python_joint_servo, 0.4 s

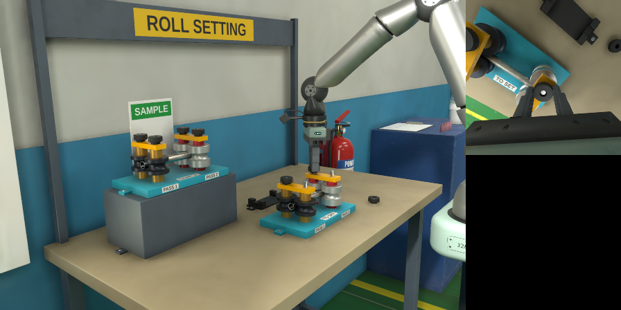R joints 97 18 17 114 -8 49 -28, 97 -439 985, 0 0 -100, -75 -67 0, 32. Torso joints 518. Base. Camera 1135 193 1272, -72 -66 -20, -67 74 -3
arm.servo_j([1.701, 0.316, 0.305, 1.997, -0.131, 0.849, -0.481])
arm.gripper.move(0.032)
torso.move(0.518)
base.move(0.000, 0.000, 0.000)

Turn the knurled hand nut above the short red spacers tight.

arm.servo_j([1.562, 0.304, 0.144, 1.998, -0.065, 0.838, 0.428])
arm.gripper.move(0.000)
